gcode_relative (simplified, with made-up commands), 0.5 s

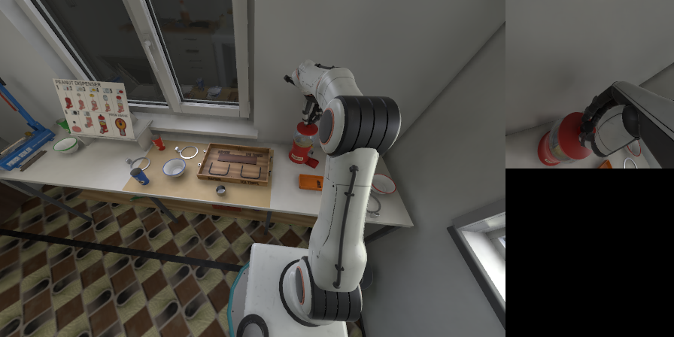R 778 -47 1057, 0 0 -100, 64 -77 0, 20, tips 22 44 176, 34 85 178, 8 87 177, -14 57 90, -30 56 81. Base. Camera 17 165 1589, 61 7 -79, 11 -99 0

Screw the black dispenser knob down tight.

G91 G1 X0.3 Y0.0 Z8.3 A0.0 B0.2 C1.4 S5.0
M100 (thumb) 2.0 11.0 -5.0
M100 (index) -0.4 -5.6 -2.2
M100 (middle) -0.2 -6.1 -1.8
M100 (ring) 0.3 1.5 -6.6
M100 (little) -0.8 1.3 -4.4
